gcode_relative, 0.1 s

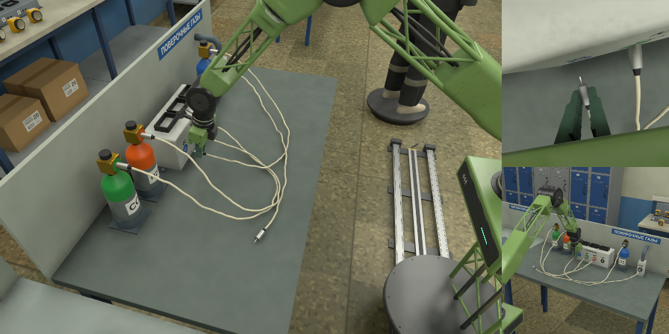R 987 -41 47, 17 -1 -98, -7 -100 0, 13. Base. Camera 654 745 797, 15 -71 -69, -98 -20 0

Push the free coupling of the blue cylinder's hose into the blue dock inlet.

G91 G1 X5.9 Y-1.5 Z0.7 A0.0 B0.0 C0.0 S0.0
